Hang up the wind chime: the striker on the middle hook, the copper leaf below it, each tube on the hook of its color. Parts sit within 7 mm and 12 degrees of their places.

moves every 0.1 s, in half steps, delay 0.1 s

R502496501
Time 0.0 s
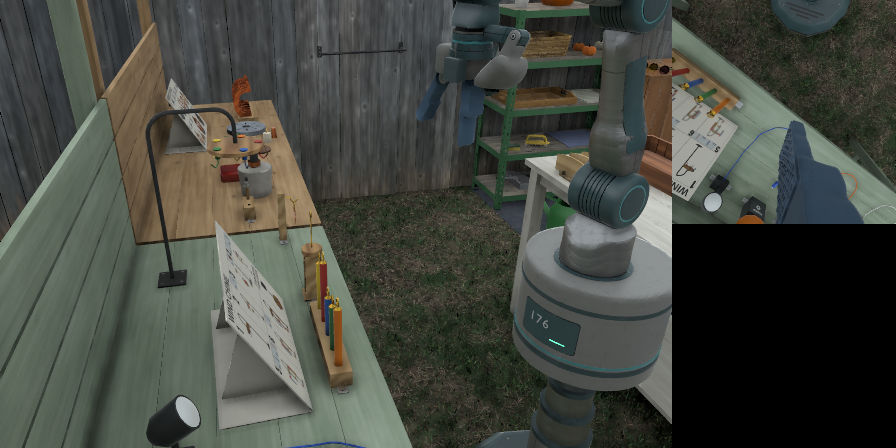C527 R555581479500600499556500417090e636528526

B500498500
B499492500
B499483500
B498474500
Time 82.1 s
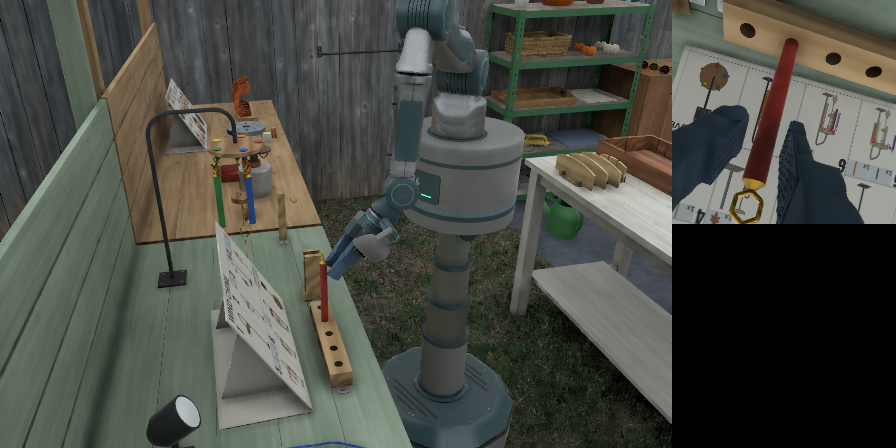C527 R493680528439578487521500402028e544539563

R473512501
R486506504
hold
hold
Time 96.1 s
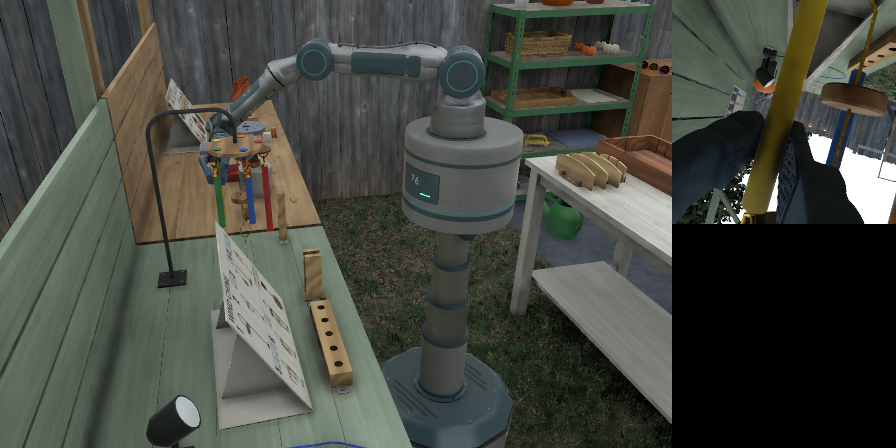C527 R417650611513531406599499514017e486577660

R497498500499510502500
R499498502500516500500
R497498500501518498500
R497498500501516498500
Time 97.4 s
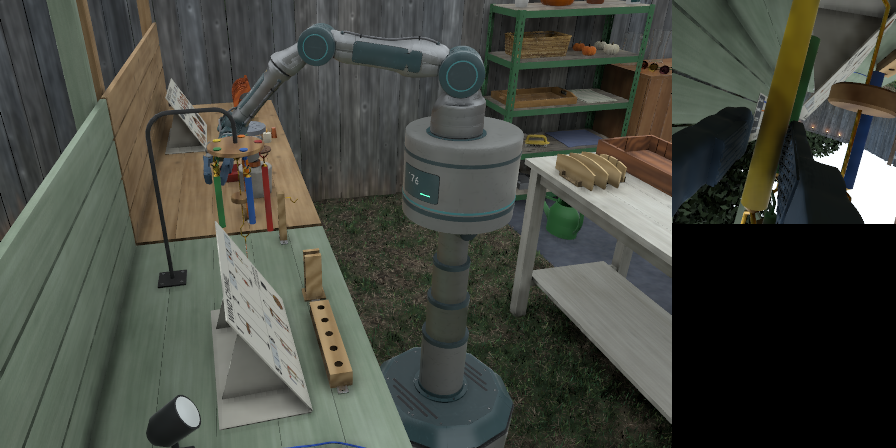C527 R417650610498531405600500498025e487567661

R502500501500500500503
R504500501
R506498502
hold
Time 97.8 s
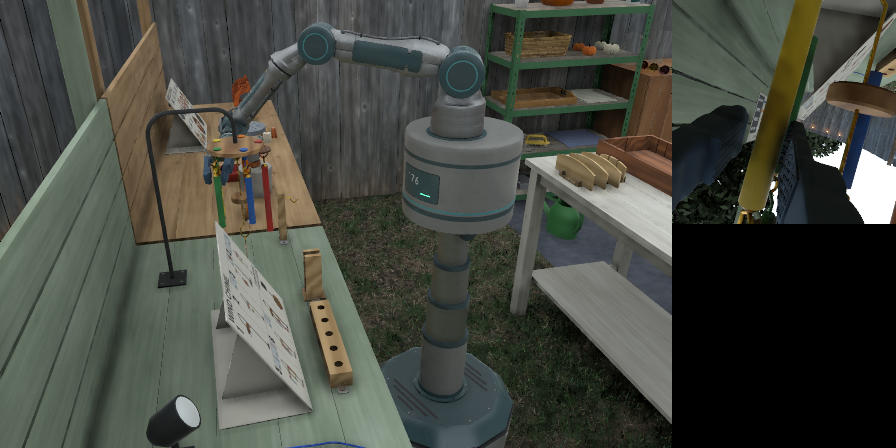C527 R418650610498531405600500498028e487566661

hold
hold
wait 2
R499500517
R499500536
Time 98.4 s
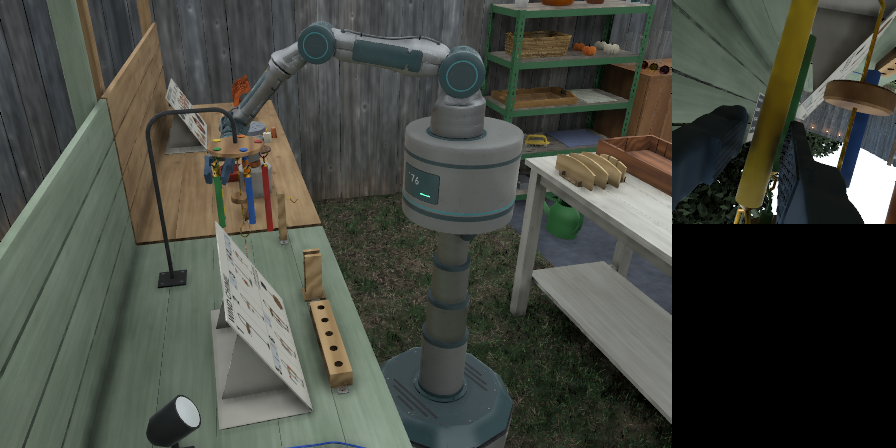C527 R418650611498531405600500498028e487566661

R499498558
R499494574
R500490585
R500486588
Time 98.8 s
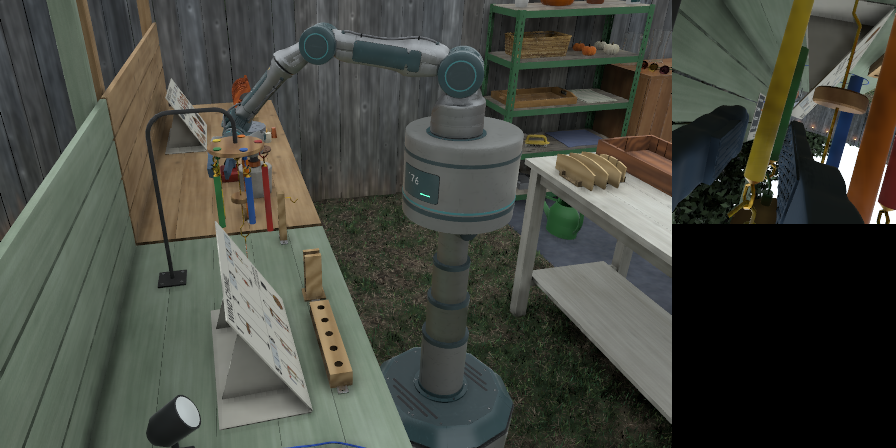C527 R418649625498531405600500498028e489568669

R500486582
R499488574
R498490556
R498492537
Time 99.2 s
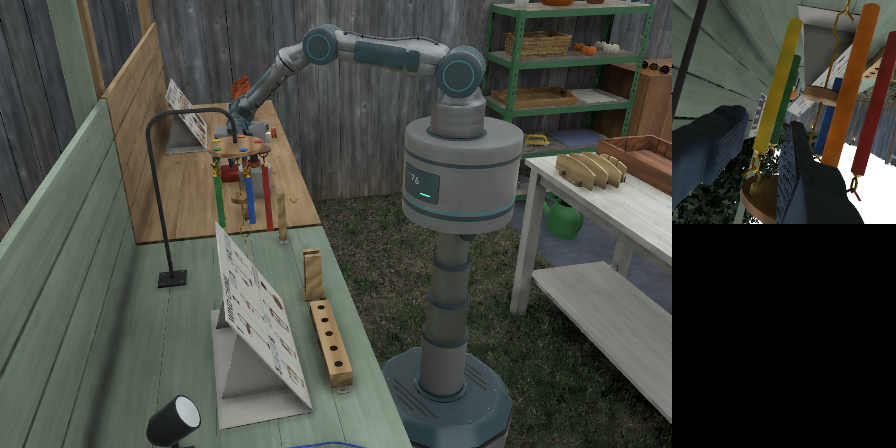C527 R418647641498531405600500498028e491570677

R499496517
hold
hold
hold
hold
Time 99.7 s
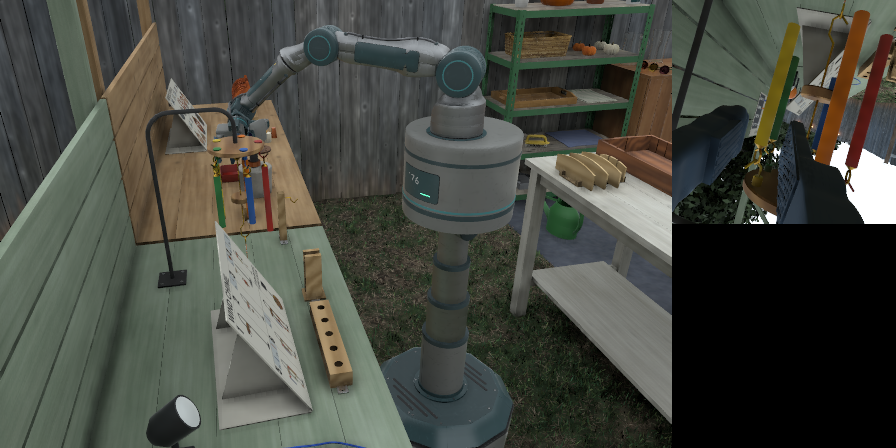C527 R419647643498531405600500498028e491571679

hold
hold
R497500497
hold
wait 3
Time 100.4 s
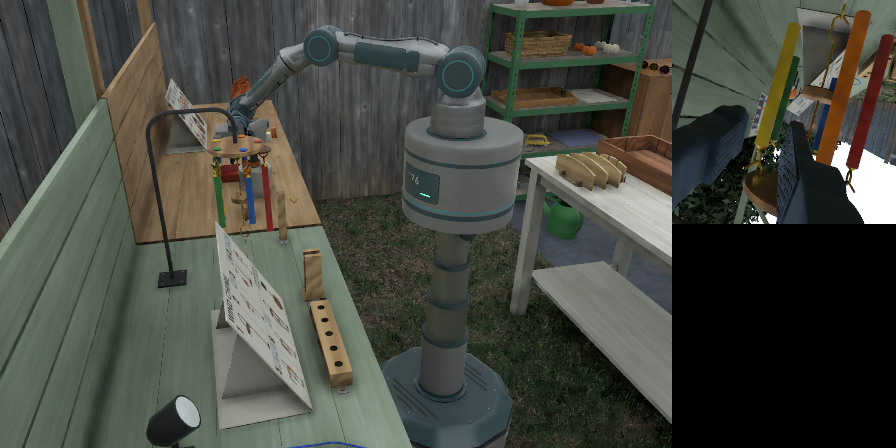C527 R418647643498531405600500498028e491571678

hold
hold
hold
hold
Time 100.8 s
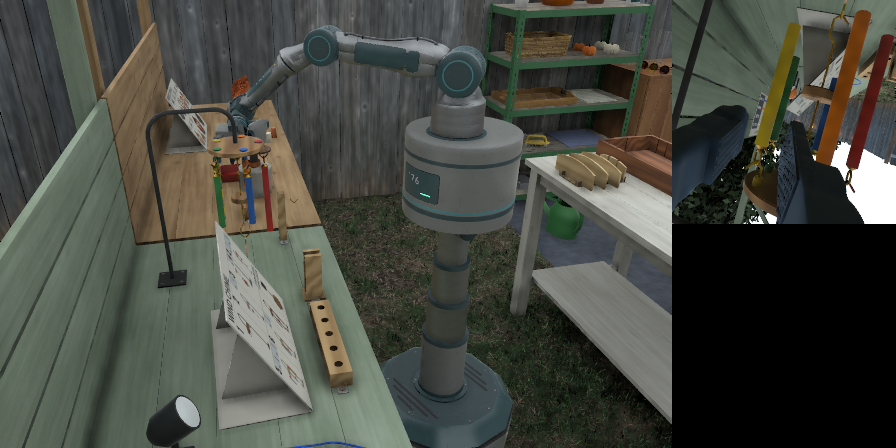C527 R418647643498531405600500498028e491571678

hold
hold
hold
hold
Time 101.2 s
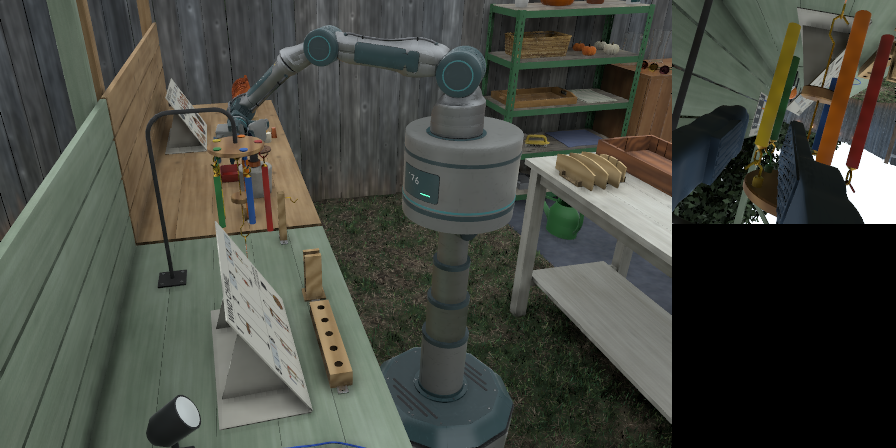C527 R418647643498531405600500498028e491571678

done
